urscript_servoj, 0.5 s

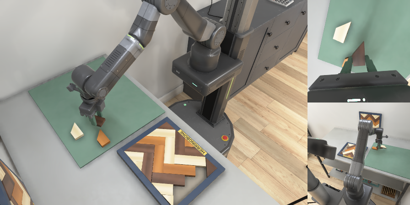R joints -5 56 63 0 61 64, 687 -13 80, 0 0 -100, -86 -51 0, 38. Torso joints 460. Base. Camera 889 605 855, -42 -52 -74, -78 63 0
servoj([-0.0852, 0.9799, 1.0924, -0.0063, 1.0642, 1.1191])
rq_move(166)
set_torso([0.460])
set_base([0.000, 0.000, 0.0000])

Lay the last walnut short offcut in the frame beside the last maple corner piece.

servoj([-0.3182, 0.9613, 1.1301, 0.0014, 1.0459, 0.8031])
rq_move(187)
